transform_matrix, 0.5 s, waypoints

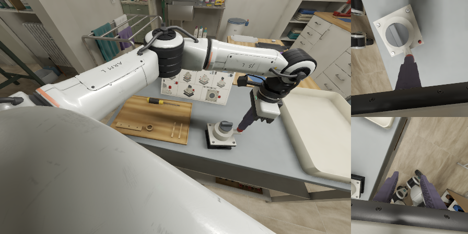R 337 -320 267, 0 0 -100, -80 -60 0, 56. L 501 -54 126, 1 0 -100, 96 27 1, 0. Base. Head 32 52. Camera 129 40 528, 52 32 -79, 53 -85 0
right matrix: 0.603 -0.798 0.000 0.337 -0.798 -0.603 -0.002 -0.320 0.002 0.001 -1.000 0.267; gripper: 0.056
left matrix: -0.272 0.962 0.013 0.501 0.962 0.272 -0.001 -0.054 -0.005 0.012 -1.000 0.126; gripper: 0.000
base: 0.000 0.000 0.000
head: 0.558 0.914

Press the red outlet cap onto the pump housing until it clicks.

right matrix: 0.603 -0.798 -0.004 0.340 -0.798 -0.603 -0.002 -0.320 -0.001 0.004 -1.000 0.265
left matrix: -0.272 0.962 0.002 0.500 0.962 0.272 0.003 -0.054 0.002 0.003 -1.000 0.122
